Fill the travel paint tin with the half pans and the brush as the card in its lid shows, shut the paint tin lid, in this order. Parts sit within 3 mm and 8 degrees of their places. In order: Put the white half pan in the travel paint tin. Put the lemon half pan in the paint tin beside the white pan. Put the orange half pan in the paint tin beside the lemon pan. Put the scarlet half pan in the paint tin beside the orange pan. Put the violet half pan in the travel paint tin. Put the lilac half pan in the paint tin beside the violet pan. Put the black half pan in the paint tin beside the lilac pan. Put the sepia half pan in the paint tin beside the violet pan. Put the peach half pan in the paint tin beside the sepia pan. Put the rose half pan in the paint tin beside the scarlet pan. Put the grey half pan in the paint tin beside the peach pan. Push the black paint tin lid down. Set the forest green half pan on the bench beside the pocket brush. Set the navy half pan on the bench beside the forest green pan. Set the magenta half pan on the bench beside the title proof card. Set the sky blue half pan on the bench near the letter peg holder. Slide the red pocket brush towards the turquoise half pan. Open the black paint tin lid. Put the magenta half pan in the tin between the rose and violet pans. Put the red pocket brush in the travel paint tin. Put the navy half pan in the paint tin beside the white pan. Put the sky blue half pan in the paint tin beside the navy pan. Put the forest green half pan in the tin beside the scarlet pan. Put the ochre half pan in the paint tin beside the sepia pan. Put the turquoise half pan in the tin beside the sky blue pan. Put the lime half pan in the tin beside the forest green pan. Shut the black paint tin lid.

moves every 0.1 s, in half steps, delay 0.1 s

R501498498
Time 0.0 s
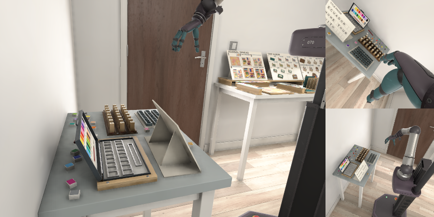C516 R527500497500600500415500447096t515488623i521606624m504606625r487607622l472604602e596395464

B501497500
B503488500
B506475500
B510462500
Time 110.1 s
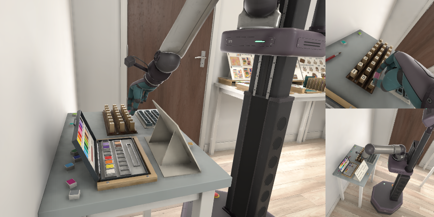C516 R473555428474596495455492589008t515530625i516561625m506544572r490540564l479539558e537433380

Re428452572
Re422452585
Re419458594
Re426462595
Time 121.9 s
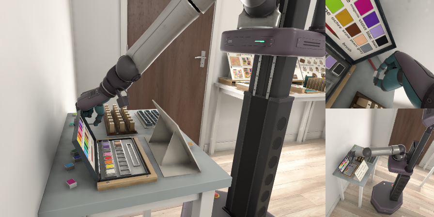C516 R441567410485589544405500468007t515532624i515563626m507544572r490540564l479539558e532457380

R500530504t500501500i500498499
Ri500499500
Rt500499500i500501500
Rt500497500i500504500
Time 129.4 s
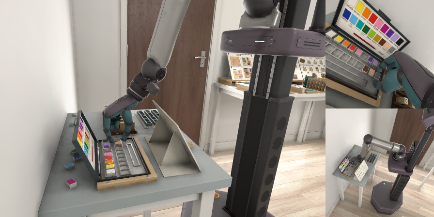C516 R467569395500600500405500469013t515526624i516564626m507544573r490540564l478539558e517433399

R503494504
R503494504i500503500
Ri500503500
hold
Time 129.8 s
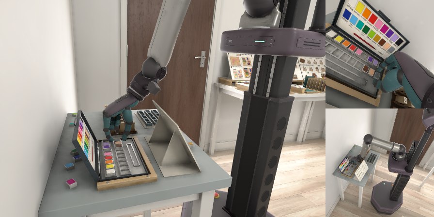C516 R467568395500600500405500470013t515527624i515567626m507544573r490540564l478539558e517432399

hold
hold
R500488500
R499472497t500499500i500502500
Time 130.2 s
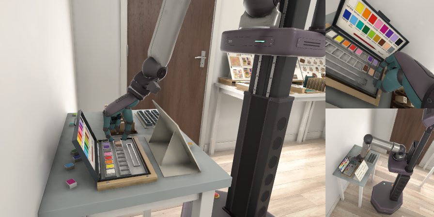C516 R467568395500600500405500470013t515528624i515567625m507544573r490540564l478539558e517432399

R488440483501500498500
R476410466502500496500i499500500m500500501r500500501l500500501
R461390448503498495500i500499500
R451382436503498493500r500500502
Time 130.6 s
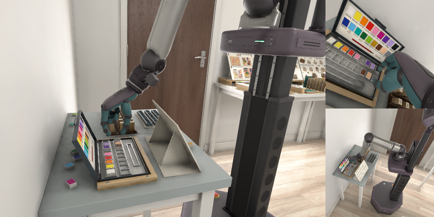C516 R465559392501600501405502470015t515527624i515569625m507544573r490540564l478539558e520422401

R441390425502498492500m499500501l501500501
R431404418502498492500i500499500
R426434414502498492500
R429460417
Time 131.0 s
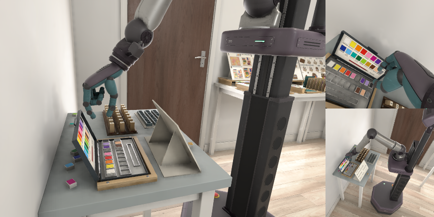C516 R456542380506600502405506469014t515527624i516568626m506544574r490540566l479539559e522414404

R451482441502498496500
R473492467
R490496489
hold
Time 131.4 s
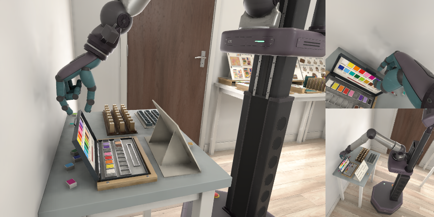C516 R448539371508600503406508468014t515527624i516568626m506544574r490540566l479539559e520416404

hold
hold
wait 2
R505520504
R506540505500502500500
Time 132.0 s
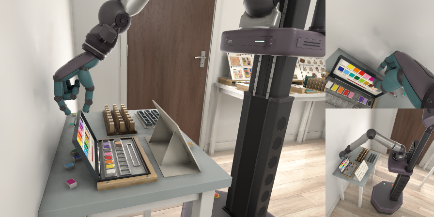C516 R448539370508600503406508468014t515527624i516568626m506544574r490540566l479539559e520417404

R506552505
R506548505t500504500i500495500
R505534504t500504499i500495499
R506520505t500503500i500496500
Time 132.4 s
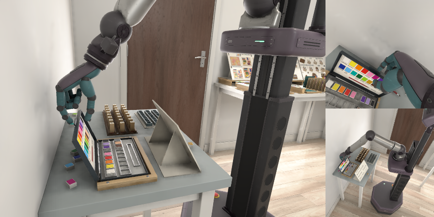C516 R448546371508600503405509468011t515528624i516566626m506544574r490540566l479539559e519423401

R513506506498500504500t500503499i500496499
R521494508497500507500t500500501i499500500
R528488511495500511500t500502500i500497499
R533484514496500513500t501506498i501493498m500500497r500500497l500501498
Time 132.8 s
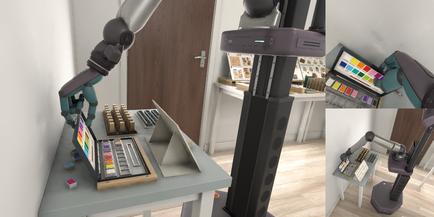C516 R450548371506600502405506468007t515531624i515563625m506544574r490540566l479539559e521422399

R538486514495500515500t500499500i500501500m500500501r499500500l500500501
R541486515495500515500m500500501r500500501l500500501
R545488517492496516500
R549492519491492518500t500496501i499504501e533492472
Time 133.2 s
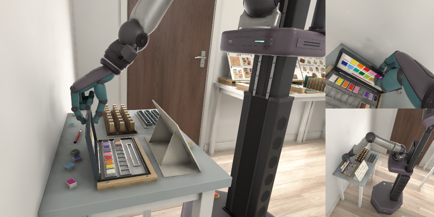C516 R456546373498600499405498468007t515531624i516562625m506544574r490540566l479539560e527419394

R549496519484474524500e505496498
R550500517477456525500t500495500i500505500e473504525
R550504517471440524500i500504500e439516553
R551510513468432520500t500496500i500505500e425530564
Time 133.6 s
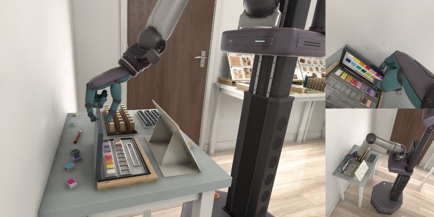C516 R462545375486599490412483456013t515527624i515566625m506544575r490540566l479539560e526419396

R555516511466428515500t500496500i500504500
R556522509466426510500t500495500i500505500
R553526510468426502500
R548532510472426498500t500495500i499505500
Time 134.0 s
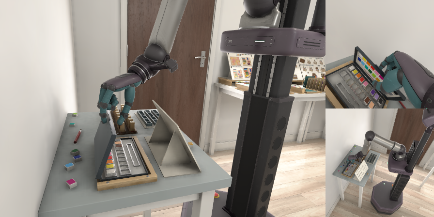C516 R470548376486594468437467430021t515522624i515572625m506544574r490540566l479539560e514426406

R545536508477426493500
R541542506482428491500t500496500i499504500e462586524
R537544506488430488500i500502500
R535546506494438488500
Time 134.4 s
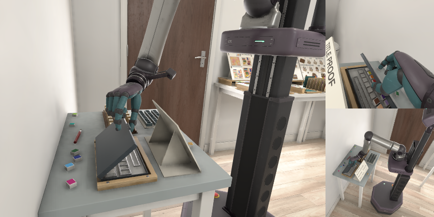C516 R478553376504589454466458416028t515517624i515576625m506544574r490540566l479539560e507439411

R530544508498456490500
R525542508
R519538507
R516536508
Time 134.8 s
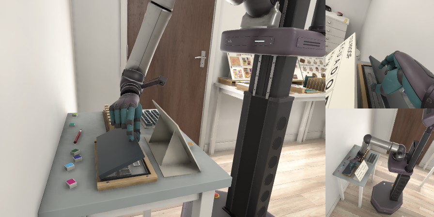C516 R483560377519588456485458411029t515516624i515577625m506544574r490540566l479539560e506448411

R513530506
R508524506
R502514519
R500504533
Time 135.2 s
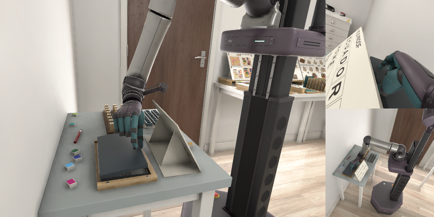C516 R485565377519588456485458410029t515516624i515577625m506544574r490540566l479539560e505452411

R495486544
R495470544
R496470531
hold
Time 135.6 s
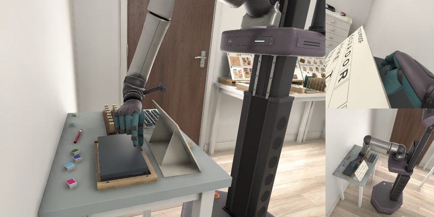C516 R484563383519588456485458410029t515516624i515577625m506544574r490540566l479539560e504449414

hold
hold
hold
R484480501510514507500t500506500i500495500
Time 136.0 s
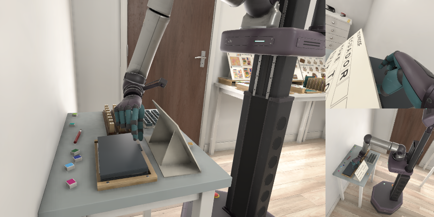C516 R484561385519588456485458410029t515516624i515577625m506544574r490540566l479539560e504449414

R465464499520530514500
R435460493532544522500i500495500
R410472488542552524500t500504500i500495500
R387490481548556525500t500501500i500498500
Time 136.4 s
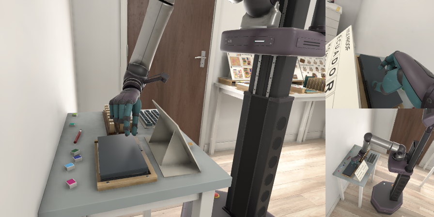C516 R477557384506593464474466410021t515522624i515572625m506544574r490540566l479539560e506441412

R372506476551558524500t500506499i500493499m500500498r500500498l500500498
R366524474551558522500t500501500i500498500m500499500r500500499l500500499
R368538475552554521500t500505499i500494499m500500499r500500499e543536428
R382552477550548517500t500501500i500499500m500500501r500500501l500500501
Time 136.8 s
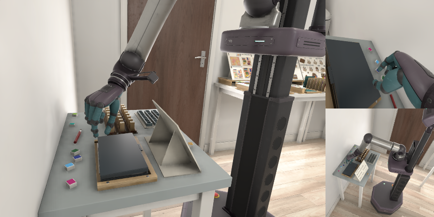C516 R456559382487599491450486415015t515525624i515568625m506543573r490540565l479539559e513434403

R400558481542542514500t500500501i500501500
R435544487529528509500t500498501
R466526493
hold
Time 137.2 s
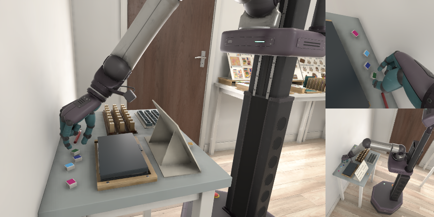C516 R441568380482597517433500426016t515525625i515568625m506543574r490540566l478539560e517444395

hold
hold
hold
R509498504500492500500
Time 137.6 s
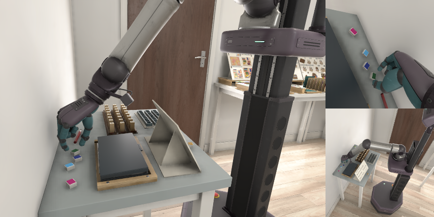C516 R440568380481597518432500426016t515525625i515568625m506543574r490540566l478539560e517445394

R516496508499482502500
R520496509499470502500
R516496508500464500500
R501498503500464500500
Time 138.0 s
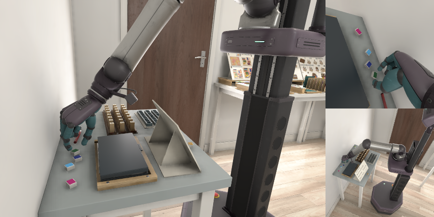C516 R442568380479597516440500420016t515525625i515568625m506543574r490540566l478539560e517445394

R487502498500468500500
R486512498500476500500
R489520499
R497524501
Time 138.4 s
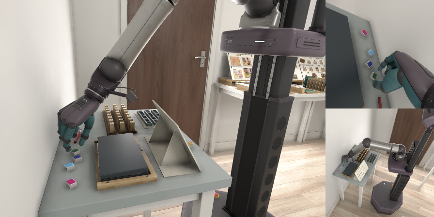C516 R441569380477596512455500411016t515525625i515568625m506543574r490540566l478539560e513447399

R499520502
R502512501
hold
R502502501
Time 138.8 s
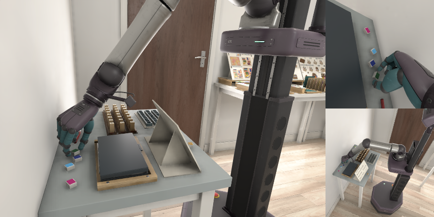C516 R440572380477597512455500411016t515525625i515568625m506543574r490540566l478539560e513449400

Rt500507500i500496500
hold
R501500503
Rt501506499i500496500
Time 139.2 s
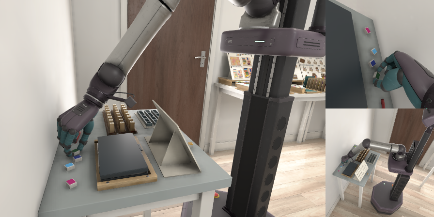C516 R440572380477597512455500410009t515530625i516565625m506543574r490540566l478539560e513449400

Rt501506499i500496500
Rt500506500i500496500
Rt500501499i500498499r500500499
Rt500501499m500500499l501500499
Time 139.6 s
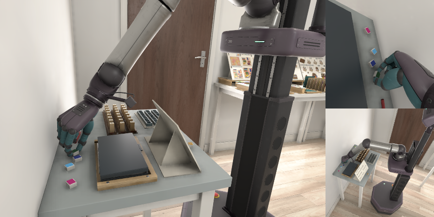C516 R440572380477597512455500410006t515533625i515564626m506543574r490540566l478539560e513449400

Rm500500498r500500498l501500498
hold
R501500503
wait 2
R502488501
R502478505500504500500
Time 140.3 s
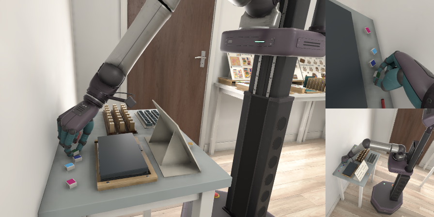C516 R440572380477597512455500411006t515532624i515564625m506544572r490540564l479539558e512449400

R504468520500518500500
R507468541500538500500
R510472562500558500500
R512480577500570500500e538480458
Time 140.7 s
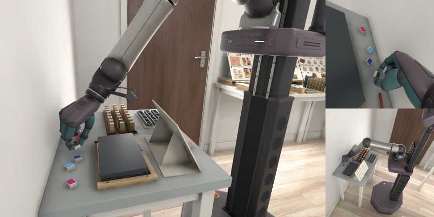C516 R441568385479597515442500419006t515532624i515564625m506544572r490540564l479539558e514444398

R513486584500578500500
R512494586500580500500
R510500580500576500500
R509508573502566501500
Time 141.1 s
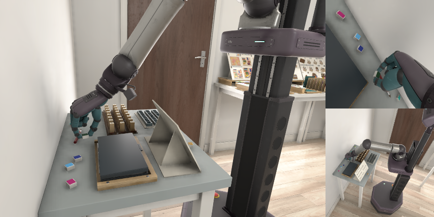C516 R443566398487597522414500450006t515532624i515564625m506544572r490540564l479539558e521443391

R506520552502546501500
R504530529
R502532510
R501526503i500499500m500500499r500500499
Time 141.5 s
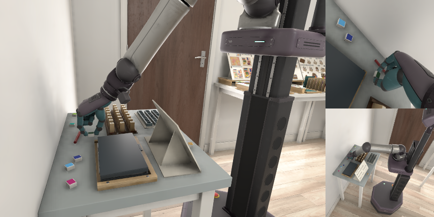C516 R444570404492597525405500468006t515532624i515564625m506544572r490540564l479539558e523449387

Rt500501500r500500499
R501506503t500499500i500501500m500500501r500500501
Rt500496500i500503500m500500501r500500501
Rt500496500i500504500
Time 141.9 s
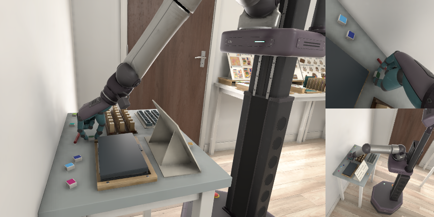C516 R444572404492596525405500468008t515531624i516565625m506544573r490540564l479539558e524451387

hold
hold
hold
Ri500501500
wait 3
R502488501
R501478498498498499500i499501500
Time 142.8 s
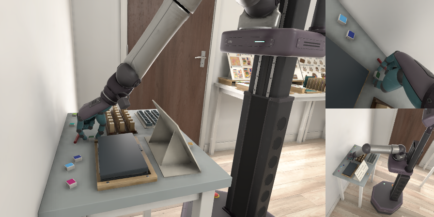C516 R444572404492596525405500468013t514528624i516568625m506544573r490540564l479539558e524451387

R497464479495490497500t500498500i499500500l500500501
R493460455487480494500m500500501r500500501
R491466427482470491500l500500501
R492476405478464490500l500500501
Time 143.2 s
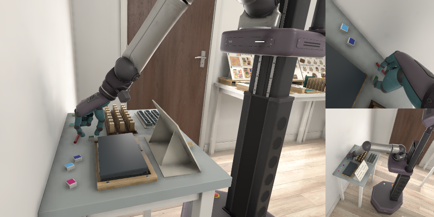C516 R444568400492597521407501462015t514526624i515568625m506544573r490540565l479539558e522445389

R498490393477460489500m500500501r500500501e433468594
R505500387476458486500e428486610
R511508392476460484500e425508619
R512510406480466486500e428524627
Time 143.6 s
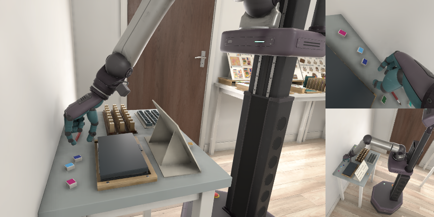C516 R444567380497600507419501441015t514526624i515568625m506543574r490540566l479539559e509439407

R507506435486478493500e446528598
R503502466490488497500e467522564
Re485512531
hold
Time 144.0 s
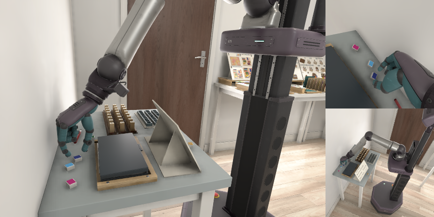C516 R445568372500600501425500433015t514526624i515568625m506543574r490540566l479539559e503441418

hold
hold
R502508501
R502516501
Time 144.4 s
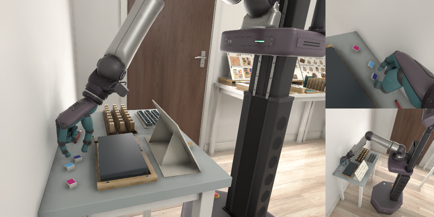C516 R445568372500600500426500433015t514526624i515568625m506543574r490540566l479539559e503442420

R502522501500498500500
R502522501
R501514503
R502506501500500500500
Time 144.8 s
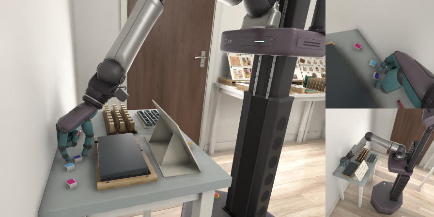C516 R445572372500600500426500432015t514526624i515568625m506543574r490540566l479539559e502446420

hold
Rt500505500i500496500
R502500501
Ri500495500
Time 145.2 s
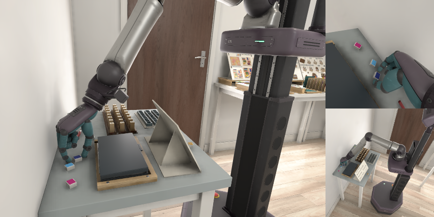C516 R445572372500600500426500432010t514529624i515566625m506543574r490540566l479539559e502446420

Rt500504500i500495500
Rt500504500i500495500
R504500502i501495500
Rt501501499i501498499m500500499r500500499
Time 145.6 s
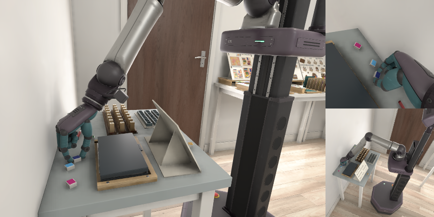C516 R445572372500600500426500433007t514532625i515563626m506544574r490540566l479539559e502446420

Rl500500499
Rm500500498r500501498
Rl500500498
hold
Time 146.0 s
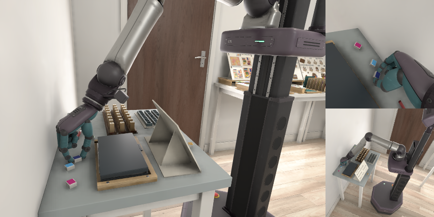C516 R445572372500600500426500433007t515531624i516563625m506544572r490541564l478539557e502446420

hold
R502488501
R501476507500502500500
R497470539500510500500e509464491
R494470577500520500500e516454481
R490474613500530500500e517456479
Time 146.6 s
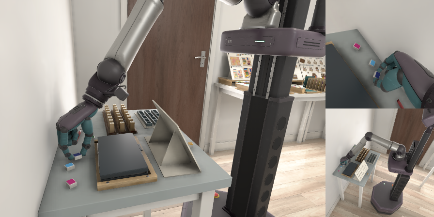C516 R445569374500600500425500434007t515531624i516563625m506544572r490541564l479539557e503441418

R486480635500538500500
R486486646500542500500
R484492650502544501500
R486498646502540501500
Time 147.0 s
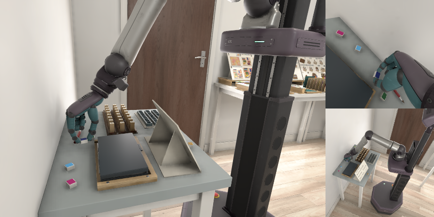C516 R443567394500600500413500450007t515531624i516563625m506544572r490541564l479539557e505436417

R487506629502536501500
R492518591500524500500
R497530552
R499530521
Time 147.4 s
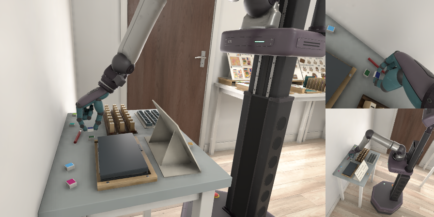C516 R441567412500600500406500466007t515531624i516563625m506544572r490541564l479539557e504436420

R502526505m500500499
R502514501t500501500i500499500
Rt500499500i500501500m500500501
Rt500496500i500503500m500500501
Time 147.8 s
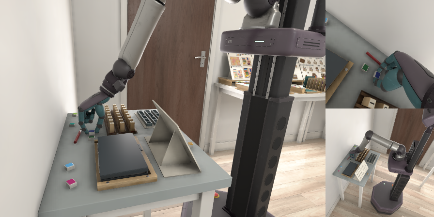C516 R441572415500600500405500468008t515531624i516563625m506544571r490541564l479539557e503441420

Rt500496500i500504500
Rt500496500i500504500
Rm500500501r500500501l500500501
Rt500498500i499502500l500500502
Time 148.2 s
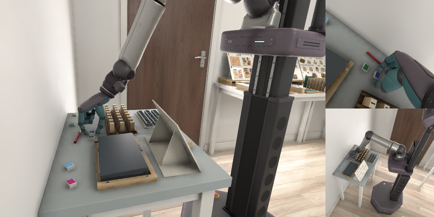C516 R441572415500600500405500468014t515527624i516567625m507544573r490541564l478539557e503441420

Rr500500502
Rm500500501
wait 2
R502488501
R502478496500502500500i500499500
R504468473500512500500i499500500
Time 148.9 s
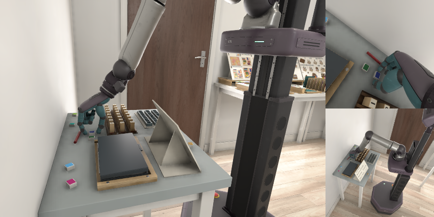C516 R441572415500600500405500468016t515525624i515568625m507544574r491541566l478539559e503440420

R506464445498526499500i499500500
R506468412497540501500i500501500
R508474391496550500500
R511482375496556500500
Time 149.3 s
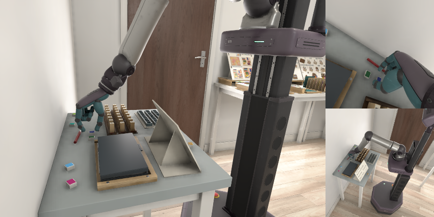C516 R441567406500600499402500482016t515525624i515569625m507544574r491541566l478539559e510438406

R516488364496560500500
R523494358496562500500i500499500
R530498353495564502500e633588371
R533502352495564502500e624596398
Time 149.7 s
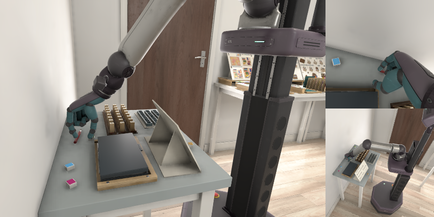C516 R443565385500600497401501514016t515525624i515568625m507544574r491541566l478539559e529446383

R534504354494562504500
R536508360496560505500
R536510369496558503500
R534512383496552503500
